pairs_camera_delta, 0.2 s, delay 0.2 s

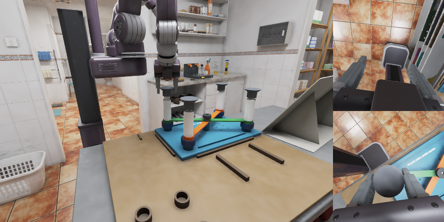R 1 -90 649, 0 72 70, 100 -3 3, 59. L 39 -335 1149, 2 95 32, 43 28 -86, 94. Base. Camera 1192, -2 -95 -32

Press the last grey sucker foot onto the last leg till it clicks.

R: position x=+0 y=+17 z=+6 rotation rx=-0.2 ry=+0.0 rz=-0.1 grip=-10 | L: position x=-1 y=+0 z=+1 | base forward=+0 left=+0 turn_left=+0.0
